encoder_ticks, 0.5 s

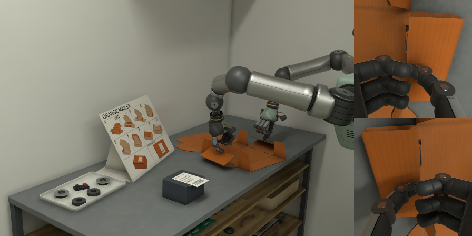R joints 106 31 -114 94 -59 16 72, 577 -114 67, 3 24 -97, 12 96 24, 0, tips 0 2 144, 23 11 108, 0 11 108, -23 11 108. L joints 106 33 -118 83 -63 25 46, 607 187 67, -3 -23 -97, 10 97 -24, 0, tips 0 -2 144, 23 -11 109, 0 -11 108, -23 -11 109. Torso joints 658. Base. Camera -544 1649 721, 67 -69 -27, -71 -70 2
3249,2404,745,3119,1374,2234,2867,0,0,2,144,23,11,108,0,11,108,-23,11,108,3252,2428,707,2990,1335,2334,2569,0,0,-2,144,23,-11,109,0,-11,108,-23,-11,109,658,0,0,2048

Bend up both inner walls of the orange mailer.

3234,2434,749,3131,1403,2225,2853,0,0,0,146,23,11,108,0,11,108,-23,11,108,3238,2446,711,2983,1353,2348,2552,0,0,1,146,23,-11,108,0,-11,108,-23,-12,109,657,0,0,2048
